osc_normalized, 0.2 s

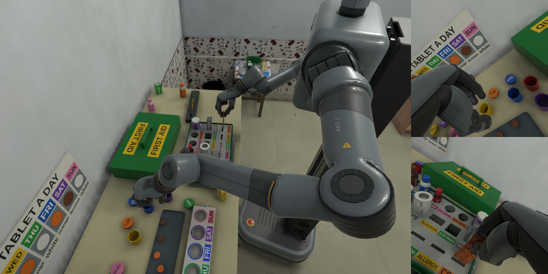R 401 -33 124, 6 21 -98, 94 33 13, 0, tips 17 39 123, 24 54 124, 6 52 124, -14 43 57. L 440 500 193, 0 0 -100, -95 -30 0, 29, tips 17 -24 124, 26 -70 125, 6 -69 125, -13 -40 66. Base. Camera 147 749 833, 28 -63 -73, -92 -39 -2

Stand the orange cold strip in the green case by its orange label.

[0.009, -0.001, -0.024, 0.038, -0.003, 0.064, 1.00, 0.000, 0.000, 0.000, 0.000, 0.000, 0.000, 0.000, 0.000, 0.000, 0.000, 0.000, 0.000, 0.000, 0.000, 0.000, 0.000, 0.000, 0.000, 0.40, 0.000, 0.000, 0.000, 0.000, 0.000, 0.000, 0.000, 0.000, 0.000, 0.000, 0.000, 0.000, 0.000, 0.000, 0.000]
